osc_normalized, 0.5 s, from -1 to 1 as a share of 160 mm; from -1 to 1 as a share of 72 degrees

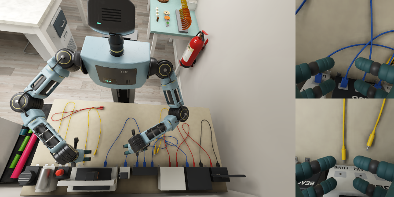R 487 -195 81, -1 0 -100, -11 99 0, 22, tips 19 -19 109, 19 19 109, -19 20 109, -19 -20 109. L 436 119 101, -1 0 -100, -22 98 0, 26, tips 19 21 109, 19 -21 109, -19 -21 109, -19 22 109. Base. Camera 542 84 984, -46 11 -88, 0 99 13

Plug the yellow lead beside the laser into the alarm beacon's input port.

[-0.039, -0.012, -0.177, 0.007, -0.002, 0.000, 0.71, 0.000, 0.019, -0.009, 0.000, -0.032, -0.012, 0.000, -0.033, -0.010, 0.000, 0.034, -0.010, -0.002, 0.000, 0.001, 0.000, 0.000, 0.000, 0.54, 0.000, 0.000, 0.000, 0.000, 0.000, 0.000, 0.000, 0.000, 0.000, 0.000, 0.000, 0.000, 0.000, 0.000, 0.000]
